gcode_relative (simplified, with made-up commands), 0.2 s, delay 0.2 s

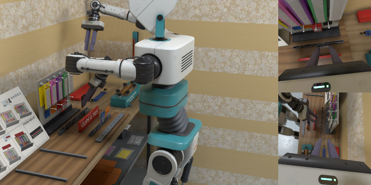R 598 -206 1166, -1 41 -91, 100 3 0, 26. L 495 0 928, 50 7 -86, 14 -99 0, 41. Base. Camera -508 1488 1623, 39 -85 -34, -91 -42 1

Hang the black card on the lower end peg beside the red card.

T2 G91 G1 X24.9 Y-5.0 Z-6.6 A-0.3 B0.3 C0.2 S39.4
